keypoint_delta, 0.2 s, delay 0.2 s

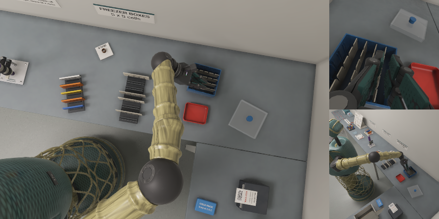R 170 1019 252, 75 63 -21, -27 1 -96, 13. Camera 1907, 1 99 13, 100 -1 0

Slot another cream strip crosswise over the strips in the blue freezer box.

R434466513501498501502497501
